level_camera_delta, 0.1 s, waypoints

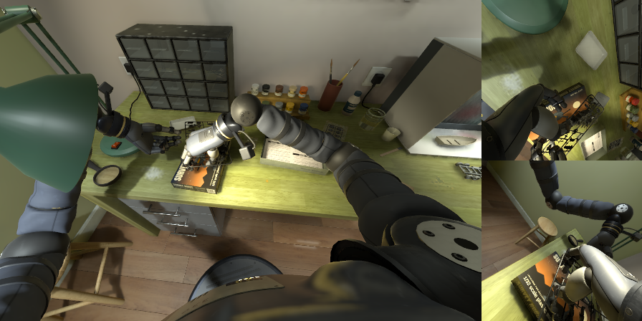R -122 391 294, -21 98 7, -95 -18 -26, 30, tips 14 25 122, 23 76 124, 6 64 122, -10 43 56, -22 42 51. L -208 358 386, 93 27 25, 32 -93 -19, 27, tips 15 -26 124, 24 -68 125, 6 -68 125, -10 -40 66, -21 -39 59. Camera 467, 0 78 62, 100 0 0

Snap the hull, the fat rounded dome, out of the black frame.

R500499500500500500486t502518496i499487499m500499500r500500500l501500501 L514500502500500500501t500500500i500500500m500500500r500500499l500500499
